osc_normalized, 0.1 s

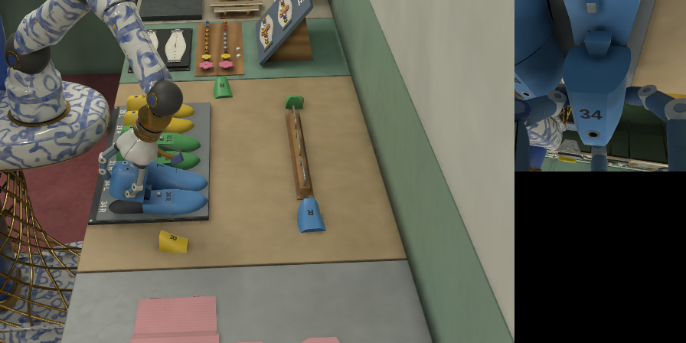R 304 -346 91, -48 13 -87, -47 -87 13, 52, tips 0 -38 146, 32 17 146, -25 12 145. Base. Camera 566 -1792 1078, 3 83 -56, 100 -4 -2

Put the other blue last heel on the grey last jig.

[-0.004, -0.001, -0.012, 0.000, 0.000, 0.000, 0.48, 0.000, 0.000, 0.000, 0.000, 0.000, 0.000, 0.000, 0.000, 0.000, 0.000, 0.000, 0.000]
